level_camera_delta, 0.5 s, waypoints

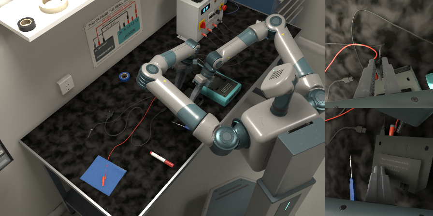R 111 1441 1229, -44 85 -28, 57 51 65, 0. L 43 1449 1341, -27 95 -16, 82 31 48, 15. Base. Camera 1501, -2 77 63, 100 3 0

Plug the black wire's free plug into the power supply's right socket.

R498510500501500500500 L494520496500501500485 B500500500
